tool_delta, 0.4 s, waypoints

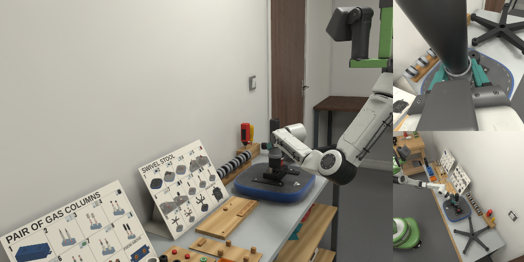R 342 518 1603, -18 50 85, 98 0 21, 57. Base. Camera 729, -2 25 97, 100 6 0

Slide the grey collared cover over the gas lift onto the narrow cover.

R502504503500500500490 B500500500
